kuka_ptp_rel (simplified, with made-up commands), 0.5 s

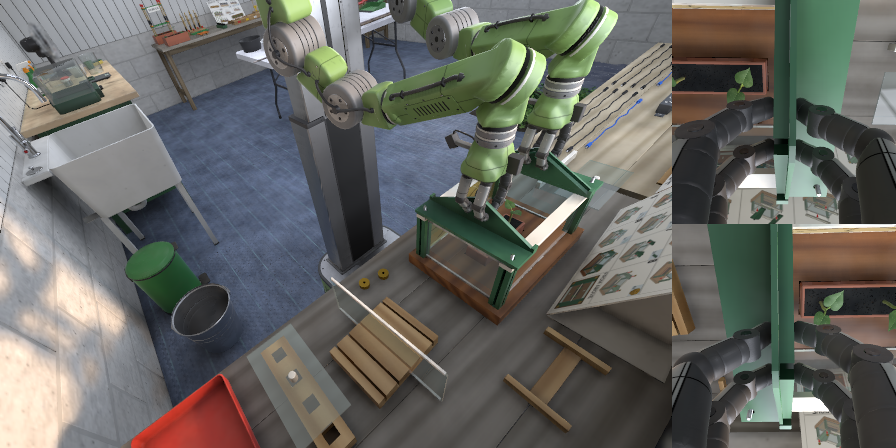R joints -12 1 41 68 123 143 45, 517 -109 220, 0 0 -100, 0 100 0, 8, tips 18 -12 146, 18 12 146, -18 12 146, -18 -12 146. L joints -12 -7 62 49 47 -131 -31, 517 106 221, 0 1 -100, 1 100 1, 8, tips 18 12 146, 18 -12 146, -18 -12 146, -18 12 146. Torso joints 840. Base. Camera 753 -567 661, -64 36 -68, 61 78 -17

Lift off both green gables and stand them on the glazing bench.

R: PTP_REL {A1 0.42, A2 -1.20, A3 6.36, A4 -2.32, A5 -5.13, A6 6.39, A7 -5.56}
R: GRIP(0.0)
L: PTP_REL {A1 0.41, A2 -0.76, A3 5.14, A4 -1.52, A5 3.48, A6 -5.10, A7 3.05}
L: GRIP(0.0)
